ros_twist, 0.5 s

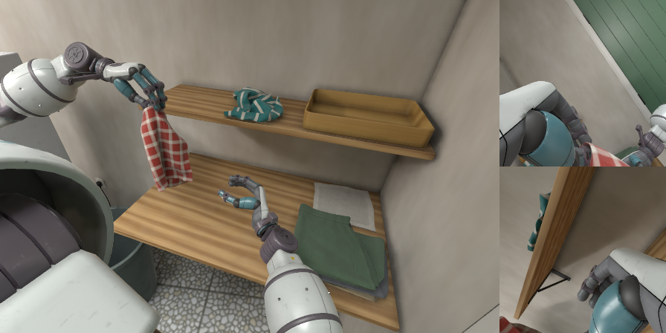R 568 -203 1006, 11 99 11, 99 -11 -1, 50, tips 21 22 153, 30 93 155, 5 93 155. L 553 15 1253, 0 -64 -77, 0 77 -64, 0, tips 22 -50 151, 29 -70 154, 6 -68 153. Base. Camera 24 -452 1504, 78 26 -57, 33 -94 2

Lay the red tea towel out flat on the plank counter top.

right_twist: {linear: {x: -0.022, y: 0.068, z: 0.012}, angular: {x: 0.22, y: 0.12, z: 0.02}}
right_gripper: {position: 0.042}
right_thumb: {thumb_x: 0.000, thumb_y: 0.007, thumb_z: 0.000}
right_index: {index_x: 0.000, index_y: -0.008, index_z: 0.000}
right_middle: {middle_x: 0.000, middle_y: -0.008, middle_z: 0.000}
left_twist: {linear: {x: 0.000, y: 0.000, z: 0.000}, angular: {x: 0.00, y: 0.00, z: 0.00}}
left_gripper: {position: 0.000}
left_thumb: {thumb_x: 0.000, thumb_y: 0.000, thumb_z: 0.000}
left_index: {index_x: 0.000, index_y: 0.000, index_z: 0.000}
left_middle: {middle_x: 0.000, middle_y: 0.000, middle_z: 0.000}
cmd_vel: {linear: {x: 0.000, y: 0.000}, angular: {z: 0.000}}
